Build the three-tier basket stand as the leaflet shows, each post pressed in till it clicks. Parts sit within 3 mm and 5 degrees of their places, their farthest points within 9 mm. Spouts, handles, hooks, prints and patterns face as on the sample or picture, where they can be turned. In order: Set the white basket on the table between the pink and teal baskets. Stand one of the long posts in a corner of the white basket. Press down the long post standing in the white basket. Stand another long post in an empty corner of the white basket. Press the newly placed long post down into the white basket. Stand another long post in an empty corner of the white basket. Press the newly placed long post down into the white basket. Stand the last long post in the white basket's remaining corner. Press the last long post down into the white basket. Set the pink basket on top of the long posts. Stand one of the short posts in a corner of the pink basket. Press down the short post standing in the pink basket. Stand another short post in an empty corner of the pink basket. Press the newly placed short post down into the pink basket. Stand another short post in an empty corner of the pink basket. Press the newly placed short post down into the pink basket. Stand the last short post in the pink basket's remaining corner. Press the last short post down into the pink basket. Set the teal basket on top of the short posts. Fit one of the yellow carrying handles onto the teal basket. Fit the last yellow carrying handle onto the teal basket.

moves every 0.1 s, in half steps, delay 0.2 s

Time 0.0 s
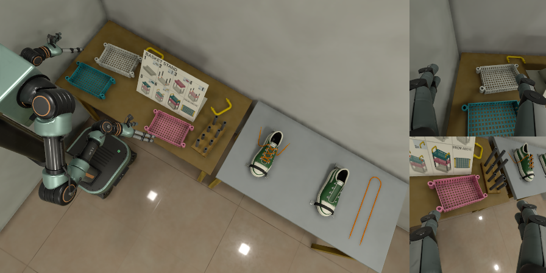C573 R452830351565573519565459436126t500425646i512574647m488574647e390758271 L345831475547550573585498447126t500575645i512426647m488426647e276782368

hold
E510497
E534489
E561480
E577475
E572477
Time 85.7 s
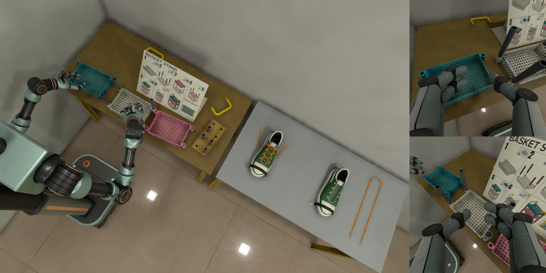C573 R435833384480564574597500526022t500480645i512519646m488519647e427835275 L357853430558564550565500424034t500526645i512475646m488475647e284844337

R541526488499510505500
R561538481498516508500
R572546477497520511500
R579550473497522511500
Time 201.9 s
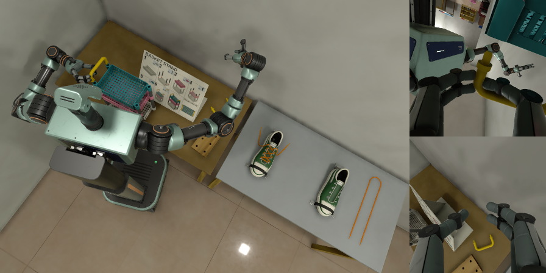C573 R563790443474574562595510529030t500476645i512523647m488523647e546793351 L390804410582490444557526578006t500514628i512491631m488491630e311822370

L498510499503500497500
L498520499504500493500
L497518497
L497512497i500515490m500514492
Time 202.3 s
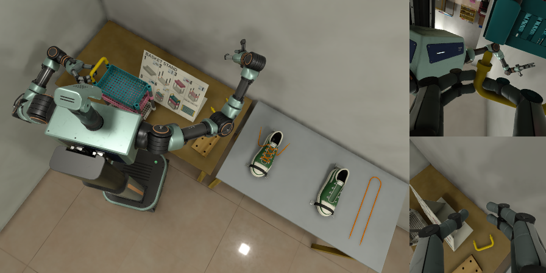C573 R562790443474574562595510529030t500476645i512523647m488523647e546793351 L390806410582489444557523579006t500514628i512491631m488491630e312823370

L498510499
L498512499
L500512498497502503500
L500514498493502504500
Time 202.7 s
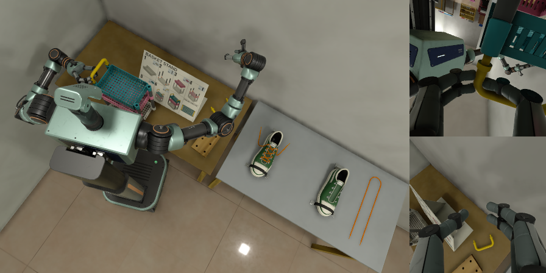C573 R562790443474574562595510529030t500476645i512523647m488523647e546793351 L390809410582489444557523579006t500514628i512491631m488491630e314825369

L498520499495500503500
L498520499497498503500
L498514499
L498510499499500502500
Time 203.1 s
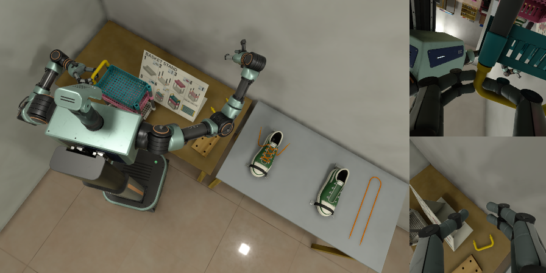C573 R563790443474574562595510529030t500476645i512523647m488523647e546793351 L390812410582488444557527578006t500514628i512491631m488491631e315826368

hold
hold
R503484489
R506470476
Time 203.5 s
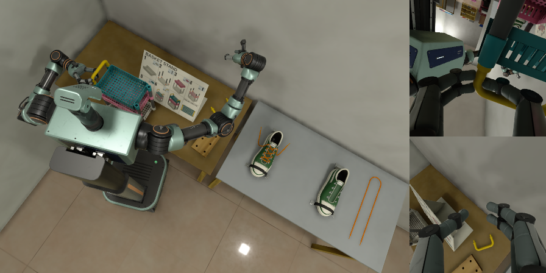C573 R563791443474574562595510529030t500476645i512523647m488523647e546793351 L390812410582489444557527578006t500514628i512491631m488490631e315826368

R510460467
R514456464
R511462470
R507470478 L498508499
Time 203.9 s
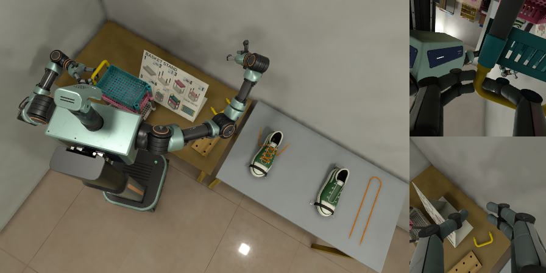C573 R565783437474574562595510528030t500476645i512523647m488523647e549789347 L390812410582489444557527578006t500514628i512491631m488490631e315826368

R503482487
hold
hold
hold
